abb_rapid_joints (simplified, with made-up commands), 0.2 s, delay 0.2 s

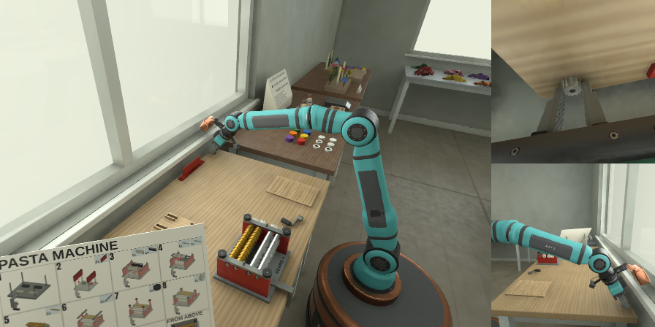R joints 4 19 88 2 41 -5, 953 -54 19, 53 -1 -85, 1 100 0, 23. Base. Camera 302 1057 740, 33 -78 -53, -91 -42 6
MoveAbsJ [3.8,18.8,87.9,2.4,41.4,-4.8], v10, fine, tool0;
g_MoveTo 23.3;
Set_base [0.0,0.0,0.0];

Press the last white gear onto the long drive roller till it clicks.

MoveAbsJ [3.7,16.8,84.5,5.6,50.3,0.0], v200, fine, tool0;
g_MoveTo 0.0;
